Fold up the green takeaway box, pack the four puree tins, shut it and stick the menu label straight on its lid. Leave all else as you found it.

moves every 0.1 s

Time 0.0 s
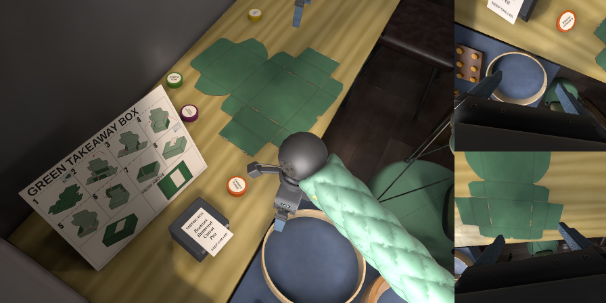C558 R556678484500600500539500592110e644642573 L533695333500600500539500592110e624671251

R502499501500500500460 L501498500500500500460
R502502503500501500460 L500499505500501500460
R502509506500501500460 L498502512500501500460
R503519512501502500500 L494506523499502501460
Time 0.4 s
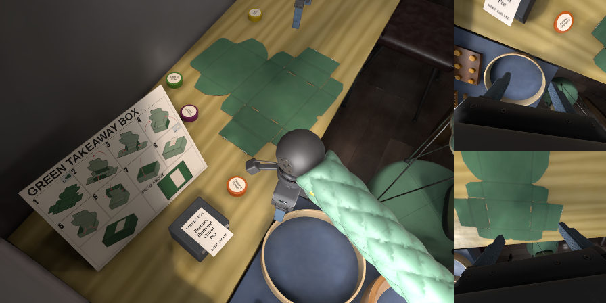C558 R556681486500600501540499591110e645643574 L531696336500600500540500592068e622670252

R504530518502504499500 L489510534499503501460e476477517
R504538523502505499500 L486513543499504501460e469471524
R505543526502505499460 L484516548499505501461
R506546527503506499460 L482516551499506502500
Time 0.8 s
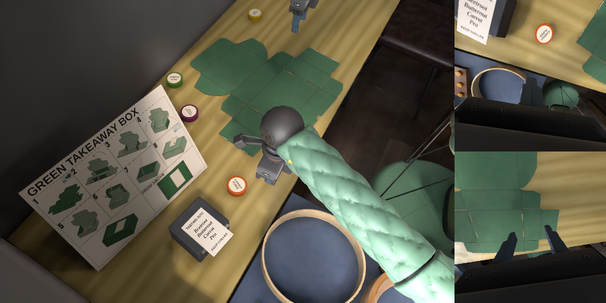C558 R557699496502600504547496588047e648651580 L524703355499600498546503589000e611658261

R506546526503506498460e505520510 L483516550499505502500
R506545526503505498463 L483516550499505501500
R506546527503505499500 L482516551499505501500e461475544
R505545525502505499500 L483516551499505502500e462477547
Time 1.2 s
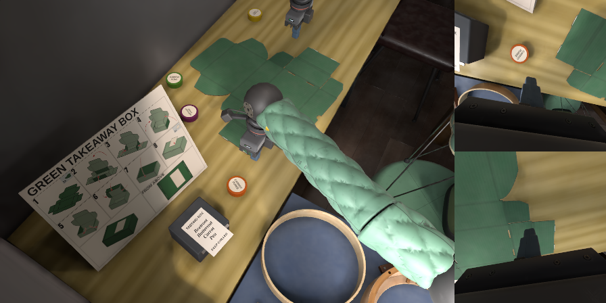C558 R559720507505600508554491584000e652659585 L516711377497600495553505585000e596647277

R505542522502505499500 L483515550499505502500
R504538517502504499500 L482516551499506501500
R503532510501502500500 L482516551499506501500e464490554
R502522505501501500500 L482516551499505502500
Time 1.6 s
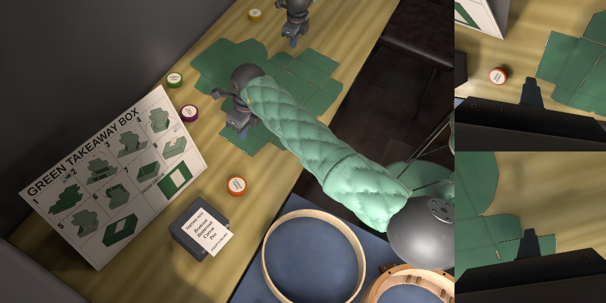C558 R560736514507599510558488581000e654667588 L508719400496600494560508580000e582640297

R502512502 L482515552499505502500
R501504500 L483516551499505502500
L483516550499505502500e471503558
L483516548499505502500e472515554
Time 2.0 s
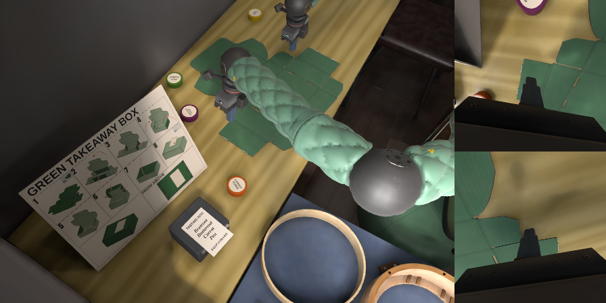C558 R560739514507599510558488580000e654669588 L500727422493599492566511575000e570639319

L485517544499505501500e474525548
R501499500 L489520533499503501500
L493520522500502501500
L497516512
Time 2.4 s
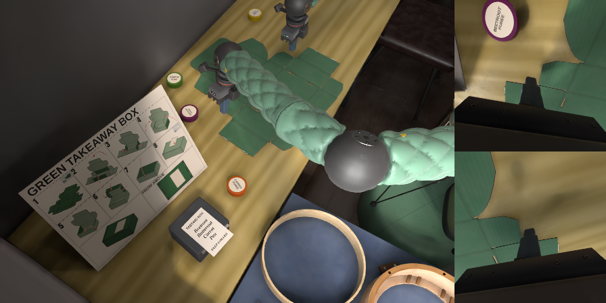C558 R560739514507599510558488580000e654669588 L495736435492599491569512572000e563646334

L499511504
L501505501500500501500
hold
hold
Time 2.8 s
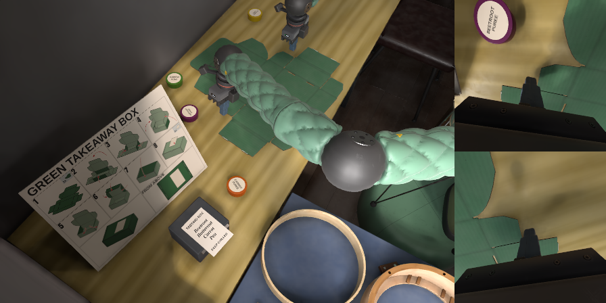C558 R560739514507599510558488580000e654669588 L495739436492599491569512571000e562648335

L501498500
hold
hold
R502497501 L502496500
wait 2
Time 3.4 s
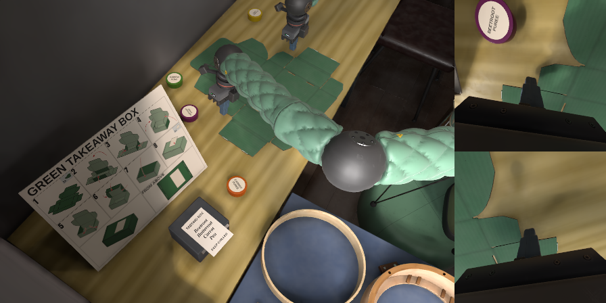C558 R561738514507599510558488580000e654669588 L495738436492599491569512572000e562648335

hold
R500504499 L501504501
R498508498 L501509501
R499508498 L501508501
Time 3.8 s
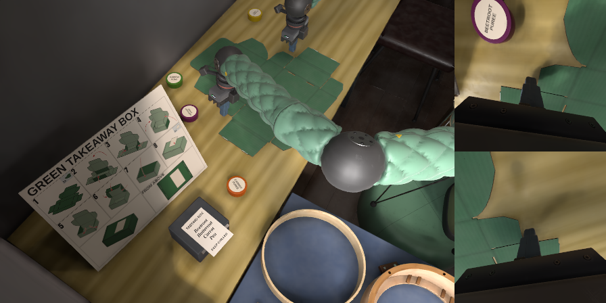C558 R560740514507599510558488580000e653670588 L495740436492599491569512572000e561649335

R501505499 L501504501
R502503500 L502501501
R501501500 L502500500
R501500500
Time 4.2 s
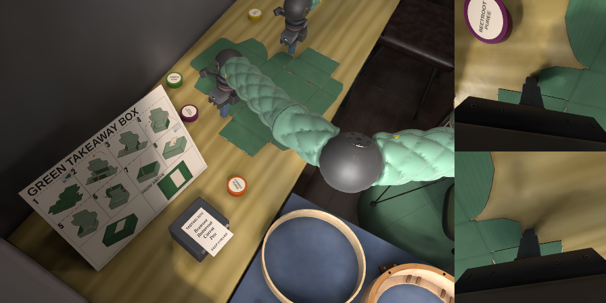C558 R560743513507599510558488580000e653671588 L495743436492599491569512572000e561650335

hold
hold
R500499499 L501499502
R499499498 L502499503
R498499497499501501500 L503499504e496502513
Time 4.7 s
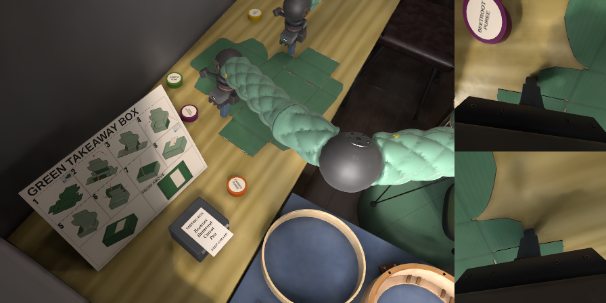C558 R559743512507599510558488580000e652671587 L495743437492599491569512572000e561650336

R497499496 L504498505
R498498497500500500500 L505497505
R499496498500500501500 L503496503
R500493498499500505500 L503493502505500500500
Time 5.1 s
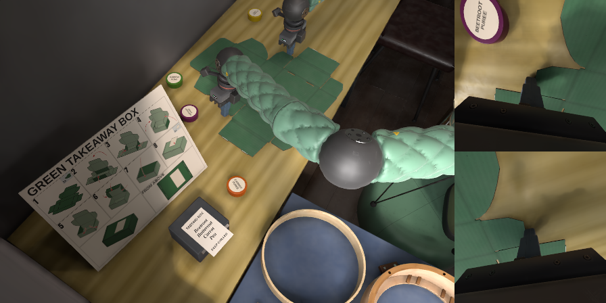C558 R558742512506599510559489580000e652671587 L496742438491599492569512572000e561649337

R500490499499501510500 L503490503510499501500
R500489497498502514500 L504489503514498501500
R499490497498503517500 L505489504517497501500
R498491497496503518500e515504511 L505490504518497500500
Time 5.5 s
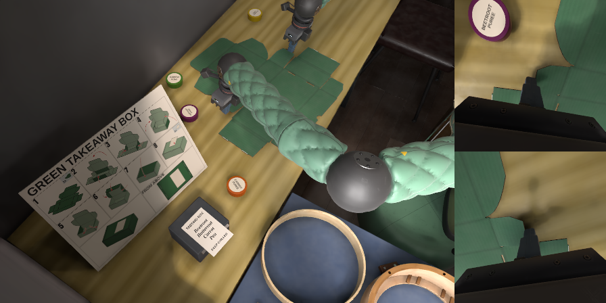C558 R558739511486599508563503578000e658671591 L497739438490599512566498575000e564652326

R497491496494503518500 L504491505518498498500
R497491496492502517500 L505492506517498495500
R496491495490501515500 L506491507516498492500e502519488
R495489493487501514500 L508489509516499490500e501519491
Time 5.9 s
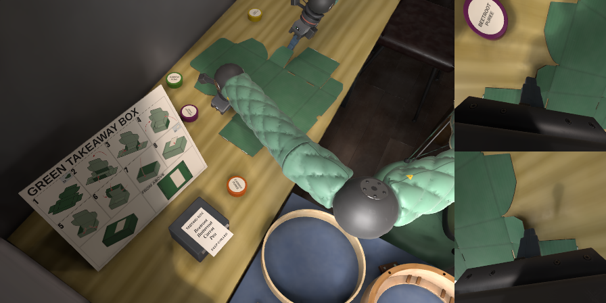C558 R556735509463593497562527574000e667674597 L498735440497593536562474574000e566658316

R493487490487500512500 L510487510514500490500e499518496
R491487488490500508500 L512488513510500493500e497512502
R489486485494500505500 L513486515506500495500e496505507
R486488481 L517487519503500498500
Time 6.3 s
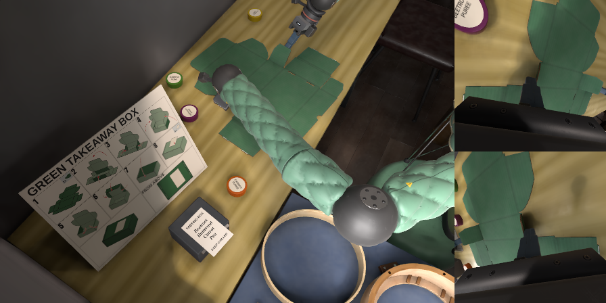C558 R552730503454588485558542569000e670677599 L503730446506588547558458570000e567662313

R483493478 L520492523
R481499477 L521499524
R481506477 L521506524e492501518
R483514480 L519513521e492503518
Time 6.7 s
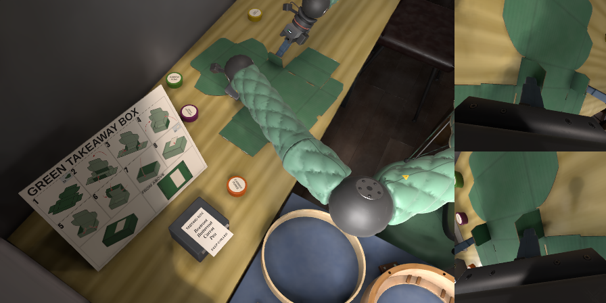C558 R544730494454588485558542569000e659677592 L511731455506588547558458570000e565661317

R486518482 L516517519e492507517
R490519487 L513520514e492510516
R494515491 L508516509
R498508496 L505508504
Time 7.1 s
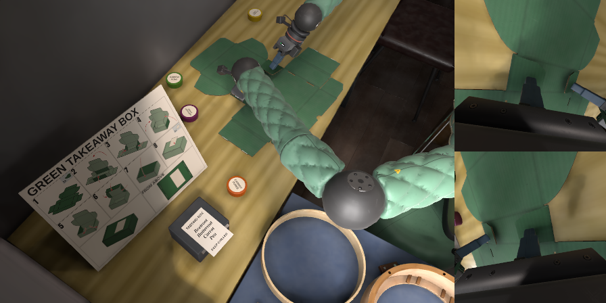C558 R539739488454588486559542569000e652681587 L516739461506588547558458570000e563662322

hold
hold
hold
hold
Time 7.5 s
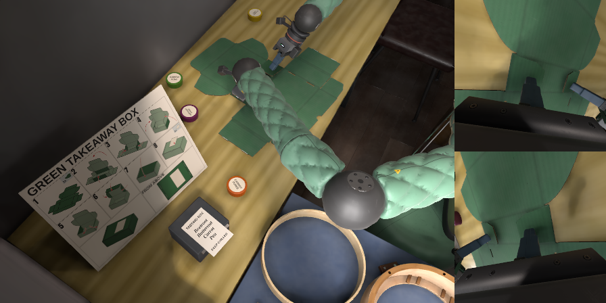C558 R539739488454588485558542569000e652682587 L516739461506588548558458570000e563663322

hold
L501499501
hold
L501499501
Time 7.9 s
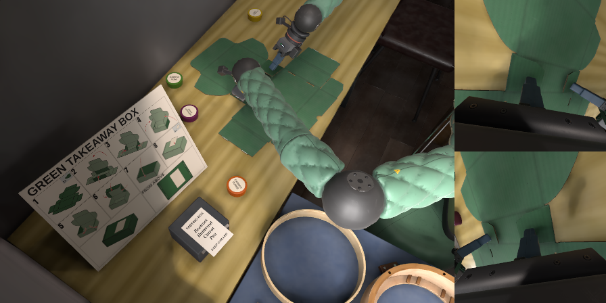C558 R539739488454588485558542569000e652682587 L516740461506588547558458570000e563663322

hold
hold
hold
R505491504 L498491497
R508483509 L494483493
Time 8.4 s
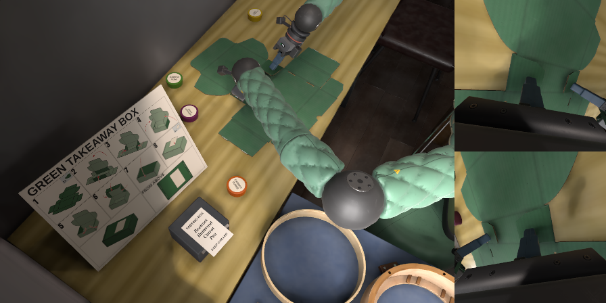C558 R539738489454588485558542569000e652681588 L515738461506588547558458570000e563662321

R511476512e510490508 L492475489e499501502
R514473515500500499500e511487508 L490472485498501500500e501494500
R518470517502498495500 L487470481494502501500e501487503
R523473519504497490500 L487471477490503503500e500483507
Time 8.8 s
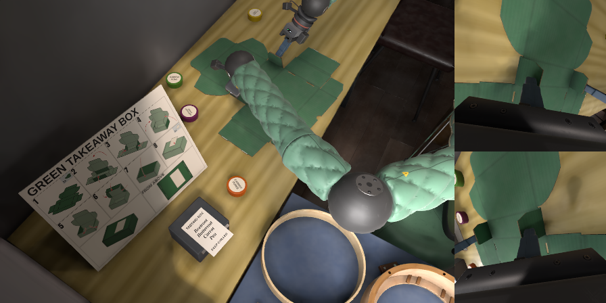C558 R545727495457589486559540570000e658674592 L510727454506590544560461570000e565658319

R534483515506497487500 L493483466487504504500e503484501
R544495508507497486500 L500494457485504504500e506488493
R547504498507497487500 L511503455485503504500e508492487
R546510488506498488500 L521509458487502504500e508494486
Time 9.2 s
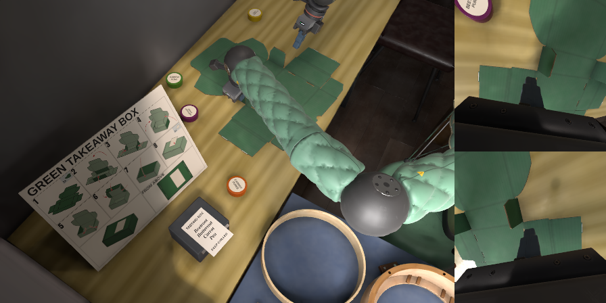C558 R562724498475596493561521576000e662667594 L510724437503597525565480573000e569651313

R545514482506498488500 L526513460487502504500e509497483
R544515480506498488500 L528513462488502504500e509498484
R545516479506498488500 L529514462488501504500e509498485
R544515479506498488500 L529514462488501504500e509500485
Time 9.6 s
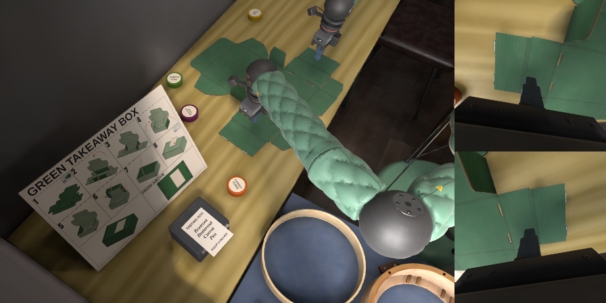C558 R581730490492600501561504579000e659666591 L521731420497600507568497574000e575649303

R544515480506498489500 L529514462488502504500e509501485
R540515481505499490500 L527515465489502503500
R531518484504499493500 L522517474492501502500
R520520488502500496500 L516519484
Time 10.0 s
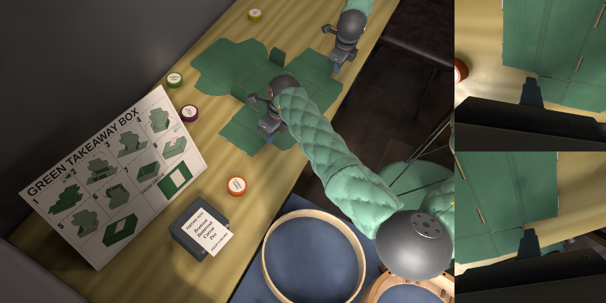C558 R598738481506599510559489580000e652667587 L533738405491599492569512571000e580651295

R508515492 L510514494498500500500
R501509496 L506508501
R498502497 L505502505500500500500
R498500496 L505499505
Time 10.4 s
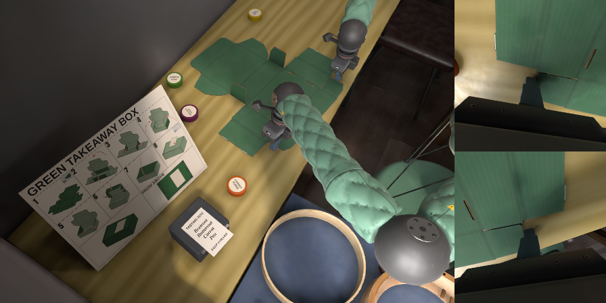C558 R599743479507599510559488580000e650669585 L535743404491599491569513571000e580652294

R498498497 L503498504
R499497498500500501500 L502496503501500500500
R499494498499500505500 L503493502505499500500
R499491498498501510500 L504490502510499500500e508505487
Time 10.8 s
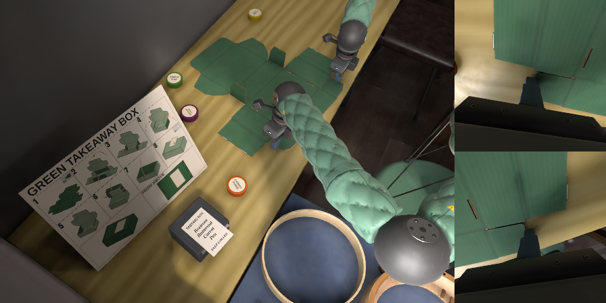C558 R598742478505599510560489580000e650669585 L536742404491599493569511572000e581653293

R499489497498502515500 L504489503514498501500
R499489496498503517500e509495507 L505489504517497501500
R498490496496503518500 L505491505518497500500
R497491496494502517500 L504491505518498498500
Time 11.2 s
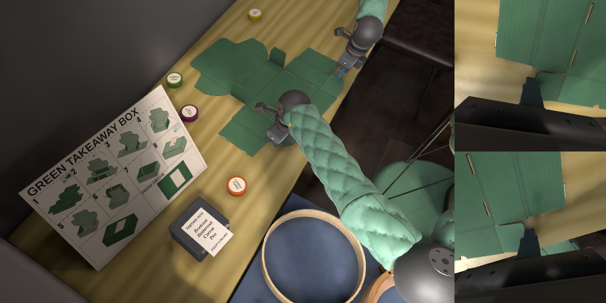C558 R598738477483598507564505577000e655667588 L537738405490598515565495575000e588658282

R496491496491502517500 L505491506518498495500
R496490495490502515500 L506491507516498492500
R495489493488501514500 L508489509515499490500e506508492
R493488490487500512500 L510487510514500490500
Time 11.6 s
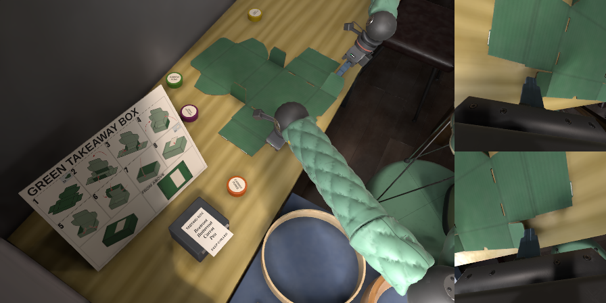C558 R596734475461592495562530572000e663671595 L538734407499593538561470573000e594663274

R490488488490500509500 L512487513510500493500
R488487485494500505500 L513487515507500495500
R485488481 L517489519
R483492478e474496482 L520493522
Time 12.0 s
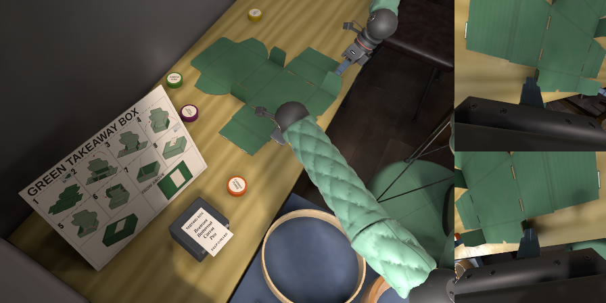C558 R591729468454588486559542569000e660673593 L544730414507588547558458569000e594664274

R482499477500500501500e473500480 L521498524e486492515
R482506478e474507480 L520505524e485491516
R483513480e475511480 L519513522
R486519482e478515482 L517519519
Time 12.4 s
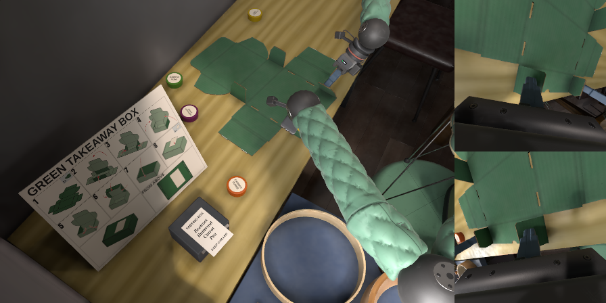C558 R582732459454588486559542569000e649674585 L552732424506588547559458569000e589662280

R490519487e484516486 L513519513
R494515492e490513492 L508515509
R498510496 L506510504e493503507
R500501499
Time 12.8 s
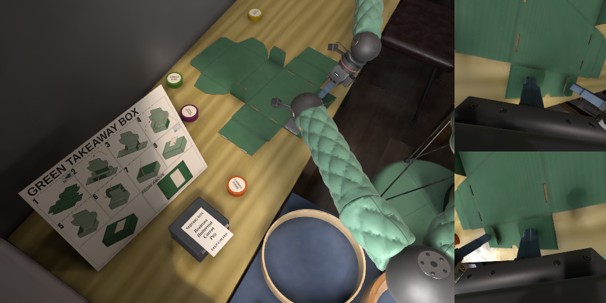C558 R578739454454587486559542569000e644678581 L556739428507588548559458569000e586661283

L502500500
hold
hold
hold
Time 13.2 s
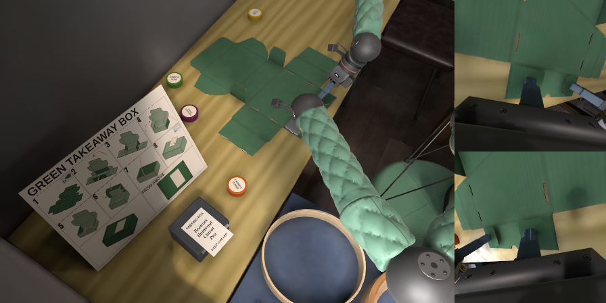C558 R579739454454587486559542569000e644679581 L556739428507588548559458569000e586662283

R504494504 L498493498
R506488507 L495486495
R510479512500499500500 L492477491
R513473516500499499500 L489471488498501501500
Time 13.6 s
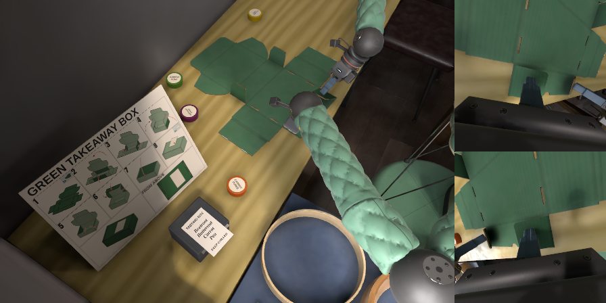C558 R581735457454587486558542569000e647676583 L553734425507588548559458569000e588662281

R515470519501500496500e516479512 L486468488493502501500e499488503
R515472517501503492500e512478508 L486470491489503501500e491480515
R510479513499512490500e504485501 L487477503486503500500e480474531
R505486509496522489540e496493496 L488485515483503499500
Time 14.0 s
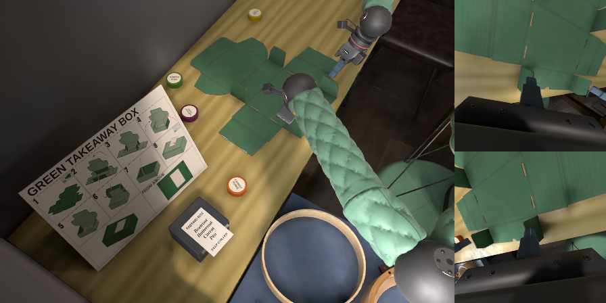C558 R586723464462592489568536564000e653667587 L547722422507594534562469572000e586654286

R502493504494530489540e490498492 L490493525482503499500
R500496501493534489540e487500489 L492499531484502500540
R500497499493536490540 L493508536486501503540
R500497499493537490540 L493516539488500506540
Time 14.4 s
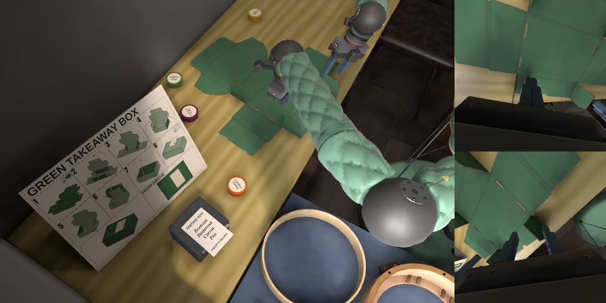C558 R586722465474596495594527519058e649666584 L543723435508599510564487576011e573643311

R501497499492536490540 L494520538490500507540e476489562
R500497500492536491531 L495523533492500507540e480494556
R500497499493536491500 L497525522495500505540e485504539
R500499498493535490500 L499526511498500502529e489511524
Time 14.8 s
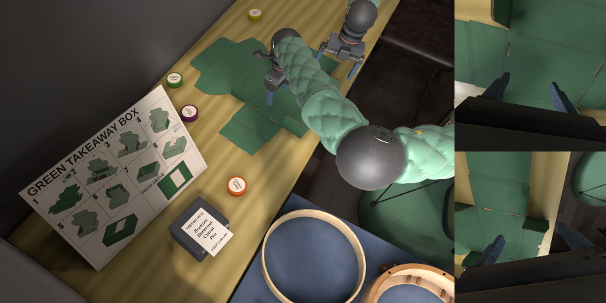C558 R586721465486599495593511464110e646667581 L540733449499600498564502576090e565639332

R500508497494528492500 L500521503500500501500
R500517498496520495500 L501513500
R502521499498511497500 L502506500
R502519501
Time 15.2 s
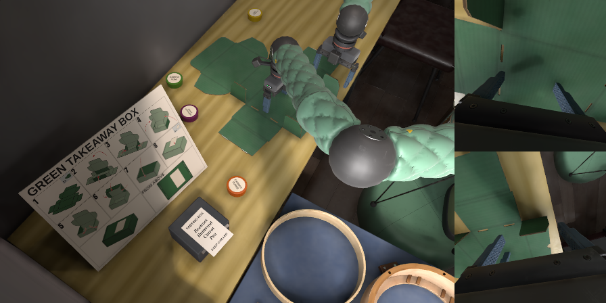C558 R585727464493599492577500436110e645672581 L540741450498600498564503576100e564642334

R501510501
R501502500
R501499500
L501498500
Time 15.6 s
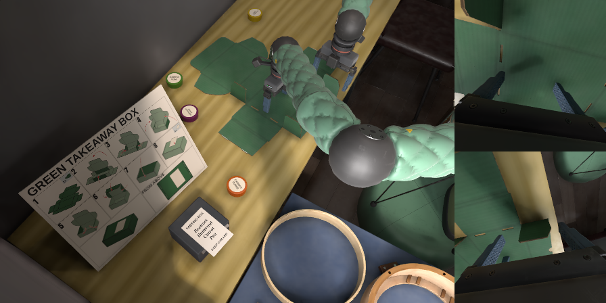C558 R585731464493599492577500436110e645674581 L540741450498600498564503576100e564642334

R501499501
R501503501 L501501501
R500508501 L501505501
R499510502 L501508500
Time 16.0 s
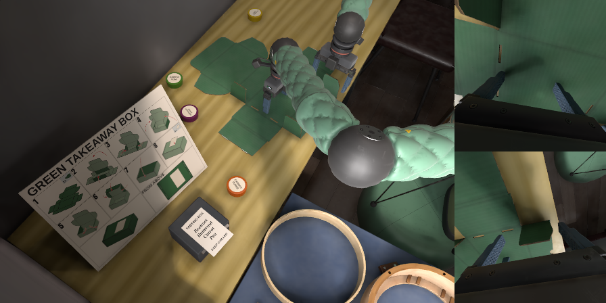C558 R585733464493599492577500436110e645675581 L540742450498600498564503576100e563643335

R499510502 L501510500
R500510501e499507499 L501513500
R499509501e500507501 L501515499
R498502503e500504500 L501515499
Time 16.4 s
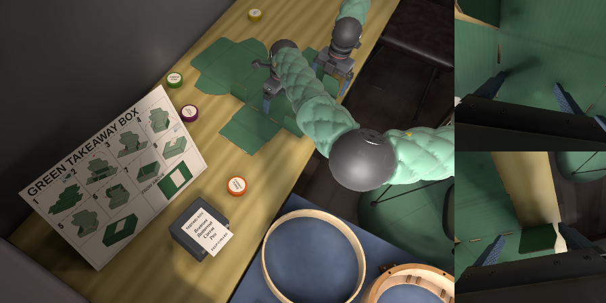C558 R585737465493599492577500436110e645678581 L540742450499600500565500576099e563644334

R498494504e501499501
R497488504
R496485504
R495485505
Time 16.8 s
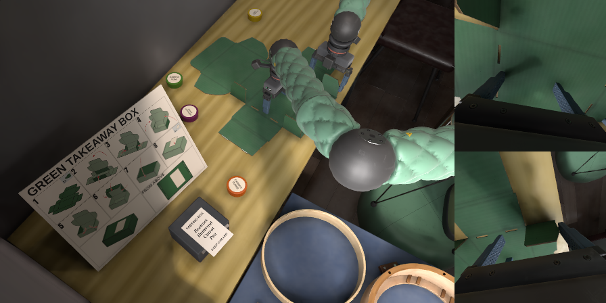C558 R583733466493599492577500436110e645676582 L540742450500600500565500576099e563644334

R494484506
R491483508
R489484510
R486484513501501502500
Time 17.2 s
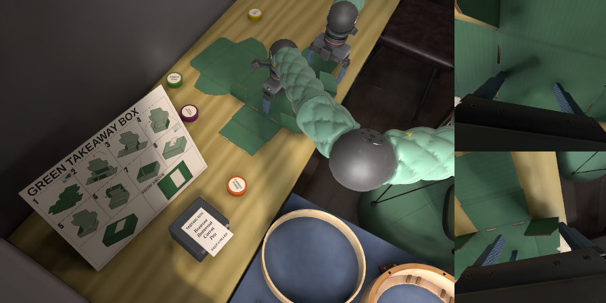C558 R579726469494599491577499436110e646673582 L540742450500600500564500577099e563645334

R483484516503501503500
R480488518504501505500
R478492519505500507500
R478496521506500507500
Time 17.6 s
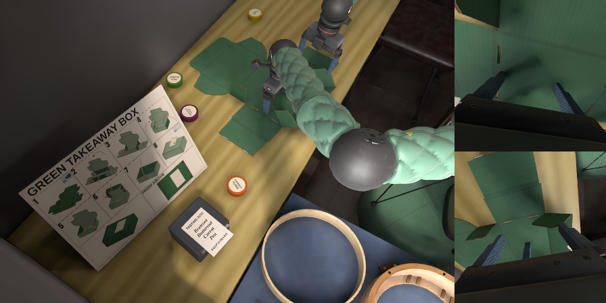C558 R571720476488599496576507436110e647669583 L540742450500600500564500577099e563645334

R477500522506501507500e501495500
R480506519505501506500e500498499
R482511517
R485513514
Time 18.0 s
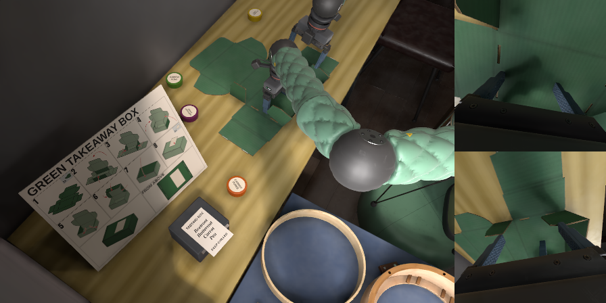C558 R563721483483599500575513435109e648667583 L540742450500600500564500577099e563645334

R489513511
R495510506
hold
hold
hold
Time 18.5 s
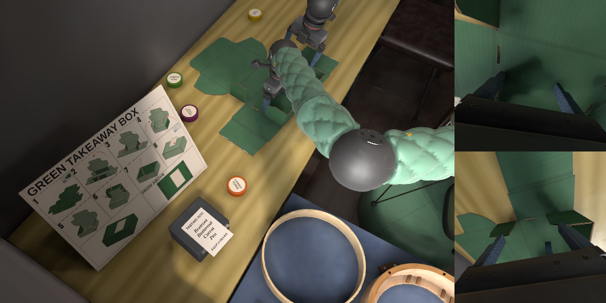C558 R560723486483599500575513435108e648669584 L540742450500600500564500577099e563645334

R504499497500499500500
R506493495498499497500
R504488498495498494500
R498486502492498491500
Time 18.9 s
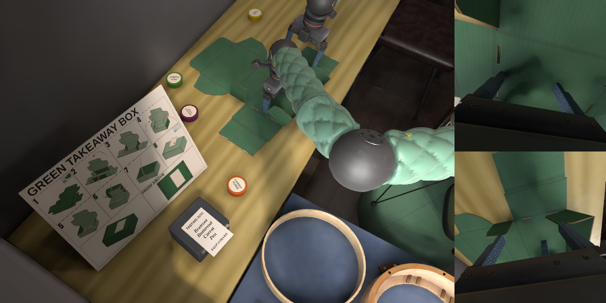C558 R561720484489599495576506436110e648669584 L540742450500600500564500577099e563645334

R491490509491499489500
R484496515490499488500
R476498521490499488500
R473500524492499490500
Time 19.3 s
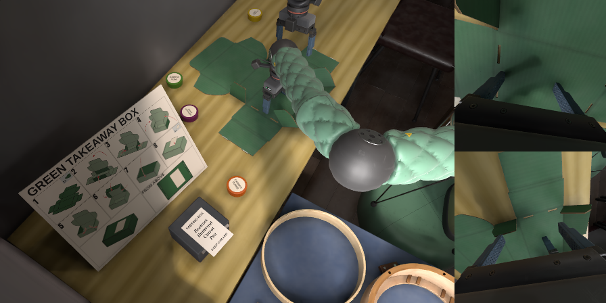C558 R554717491507598481577482438110e646673582 L540742450500600500564500577099e563645334

R476506521494500492500
R482513516495500495500
R491524508e494514495
R499532502500500499500 Le495503513
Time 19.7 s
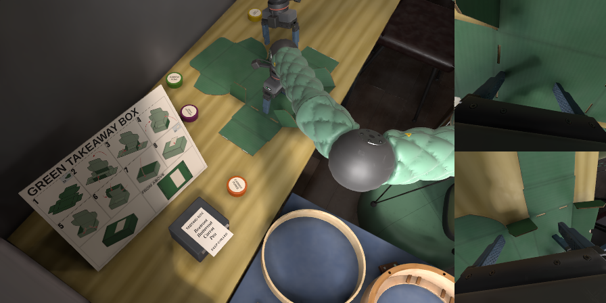C558 R546724497515595473575471440110e644679580 L540742450500600500564500577099e563645334

R502528499
R502521499
R503508499
R503496499
